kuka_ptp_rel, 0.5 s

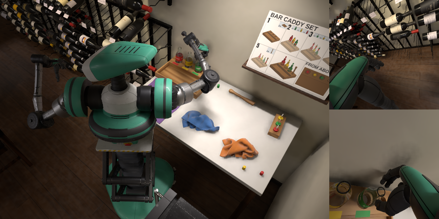R joints 77 53 -59 80 36 -94 77, 617 -435 166, 2 -3 -100, 50 -87 4, 38, tips 15 20 124, 23 74 125, 6 73 125, -10 41 65, -21 39 59. L joints -6 51 48 124 65 -95 3, 384 456 203, 0 0 -100, -100 0 0, 96, tips 15 12 123, 21 -106 124, 4 -106 125, -13 -107 122, -28 -104 102. Torso joints 235. Base. Camera -704 -238 1169, 64 3 -77, 3 -100 -1

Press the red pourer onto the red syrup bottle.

R: PTP_REL {A1 1.77, A2 -0.26, A3 0.96, A4 0.12, A5 0.22, A6 -2.20, A7 -1.46}
R: GRIP(38.1)
